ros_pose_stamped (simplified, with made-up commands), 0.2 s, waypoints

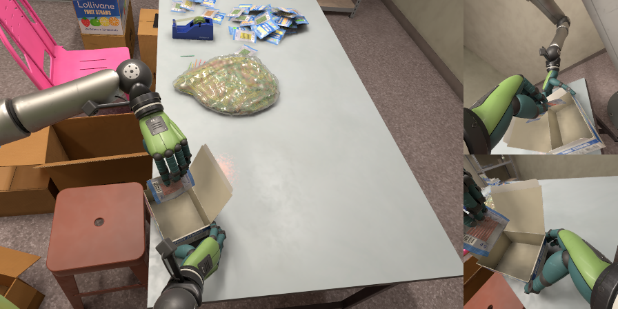R 384 -95 44, 38 64 -67, 83 -55 -7, 96, tips 16 -14 122, 21 110 121, 4 110 123, -12 106 122, -29 104 102. L 431 -15 166, -16 -38 -91, 52 75 -40, 0, tips 15 -37 125, 22 -51 126, 4 -49 127, -13 -47 122, -27 -49 109. Camera 139 -236 735, 58 18 -79, 44 -89 12
right_pose: {position: {x: 0.3841, y: -0.0952, z: 0.0440}, orientation: {x: -0.812, y: -0.419, z: -0.344, w: 0.218}}
right_gripper: {position: 0.0960}
right_thumb: {thumb_x: 0.0155, thumb_y: -0.0145, thumb_z: 0.1216}
right_index: {index_x: 0.0214, index_y: 0.1100, index_z: 0.1213}
right_middle: {middle_x: 0.0042, middle_y: 0.1102, middle_z: 0.1228}
right_ring: {ring_x: -0.0122, ring_y: 0.1063, ring_z: 0.1216}
right_little: {little_x: -0.0285, little_y: 0.1041, little_z: 0.1020}
left_pose: {position: {x: 0.4314, y: -0.0151, z: 0.1657}, orientation: {x: -0.285, y: -0.935, z: 0.208, w: 0.024}}
left_gripper: {position: 0.0000}
left_thumb: {thumb_x: 0.0154, thumb_y: -0.0374, thumb_z: 0.1255}
left_index: {index_x: 0.0218, index_y: -0.0511, index_z: 0.1259}
left_middle: {middle_x: 0.0037, middle_y: -0.0488, middle_z: 0.1265}
left_ring: {ring_x: -0.0126, ring_y: -0.0471, ring_z: 0.1220}
left_little: {little_x: -0.0272, little_y: -0.0486, little_z: 0.1095}

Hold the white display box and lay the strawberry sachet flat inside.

right_pose: {position: {x: 0.3838, y: -0.0956, z: 0.0438}, orientation: {x: -0.811, y: -0.419, z: -0.345, w: 0.217}}
right_gripper: {position: 0.0948}
right_thumb: {thumb_x: 0.0152, thumb_y: -0.0116, thumb_z: 0.1219}
right_index: {index_x: 0.0213, index_y: 0.1051, index_z: 0.1231}
right_middle: {middle_x: 0.0042, middle_y: 0.1095, middle_z: 0.1230}
right_ring: {ring_x: -0.0123, ring_y: 0.1063, ring_z: 0.1217}
left_pose: {position: {x: 0.4131, y: -0.0401, z: 0.1527}, orientation: {x: -0.264, y: -0.939, z: 0.221, w: 0.017}}
left_thumb: {thumb_x: 0.0158, thumb_y: -0.0470, thumb_z: 0.1226}
left_index: {index_x: 0.0215, index_y: -0.0466, index_z: 0.1242}
left_middle: {middle_x: 0.0042, middle_y: -0.0445, middle_z: 0.1246}
left_ring: {ring_x: -0.0126, ring_y: -0.0470, ring_z: 0.1220}
left_little: {little_x: -0.0271, little_y: -0.0485, little_z: 0.1094}
